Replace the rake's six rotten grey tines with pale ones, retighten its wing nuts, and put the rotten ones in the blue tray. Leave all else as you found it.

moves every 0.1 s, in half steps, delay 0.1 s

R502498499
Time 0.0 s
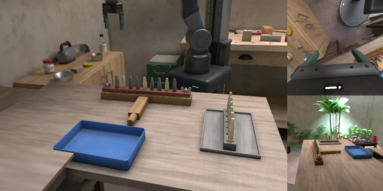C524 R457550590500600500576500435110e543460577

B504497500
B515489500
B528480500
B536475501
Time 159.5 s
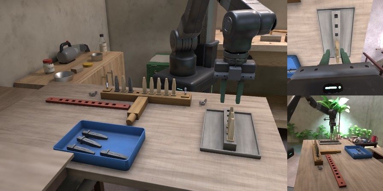C524 R566584424500600500596500473034e563482506

hold
hold
hold
R499522502
R499548502
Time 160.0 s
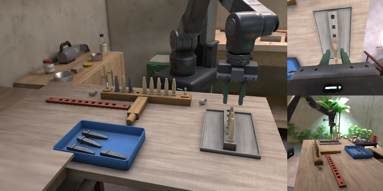C524 R566585424500600500596500472034e564483505

R499566502
R499566504
R499552504
R499534502
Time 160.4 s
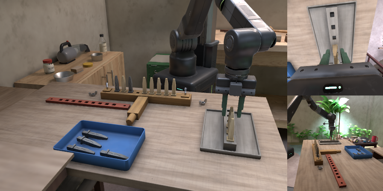C524 R566599424499600500596500472034e565488500

R499516502
hold
hold
hold
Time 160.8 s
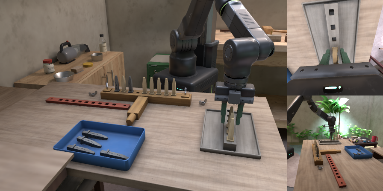C524 R566602424500600500596500472034e565488499

R499498502500500500466
hold
hold
hold
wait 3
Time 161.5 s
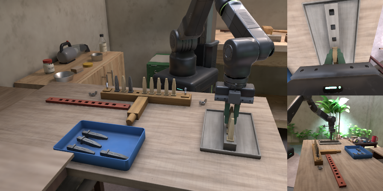C524 R566602424500600500596500472013e565489499

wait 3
R499474504
R499446504
R499412504
R494394507500496500500
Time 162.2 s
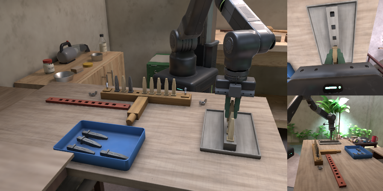C524 R566592424500600500596500472013e564484503

R477390525500486500500
R455404546502474501500
R432436567502462501500
R418468580500452500500
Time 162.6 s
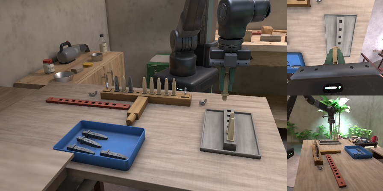C524 R557572432500600500600500490013e558474516

R413488586500448500500
R410496588502448501500
R410500588502448501500
R410500588500448500500
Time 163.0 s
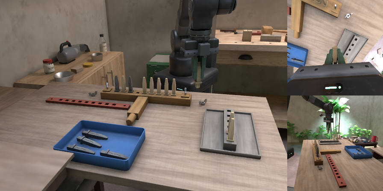C524 R538571451500600500596500529013e550466530

R410498590499448502500
R410498590501448502500
R410498588501448502500
R410500588502448501500
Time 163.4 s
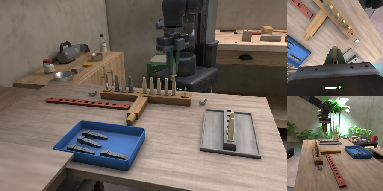C524 R519571469500600500577500563013e544462543

R410500588500446500500
R410500588499446502500
R410502588501448502500
R416506583501450502500
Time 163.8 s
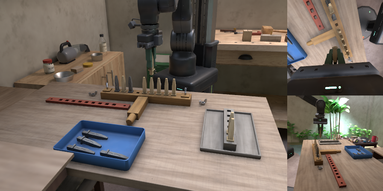C524 R497571490501600500543500590013e540459552

R430516566501460502500
R453524545501472502500
R475518522
R492506506500496500500
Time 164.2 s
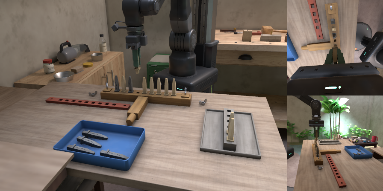C524 R489575498500600500527500596013e537459553

R499500502
hold
R500506500
R501534498
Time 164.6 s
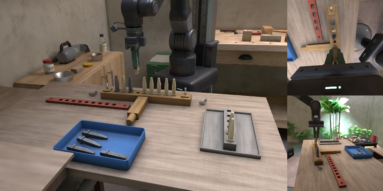C524 R488575499500600500526500597013e537460553

R501566498
R500584500
R500584500
R501566502
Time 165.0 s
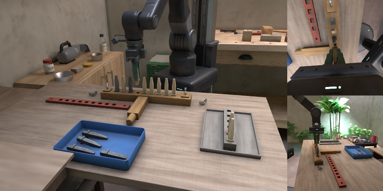C524 R488592498500600500526499596013e531463542

R501544502
R501532502
R500528500
R499518502
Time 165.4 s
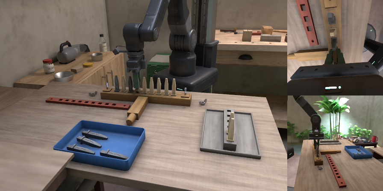C524 R489600498500600500526500596013e527466535

hold
hold
R499498502500500500521
hold
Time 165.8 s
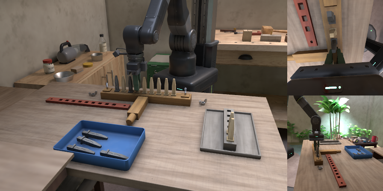C524 R488601498500600500526500596013e527466535

hold
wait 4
R502500501
hold
R502500501
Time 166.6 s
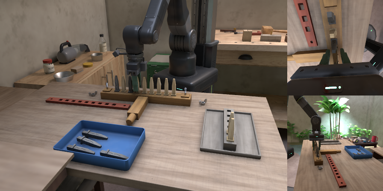C524 R488601498500600500526500596034e527466535

R502500501
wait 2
R501474502
R499448502
R490430506
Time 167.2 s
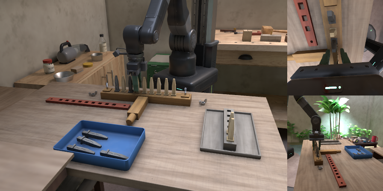C524 R489598498500600500526500596034e529464539

R478428506
R466446510
R464472511
R475492508
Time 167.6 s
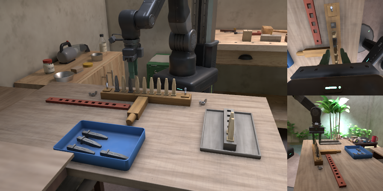C524 R483585500500600500526500596034e531462546

hold
hold
hold
R502522501
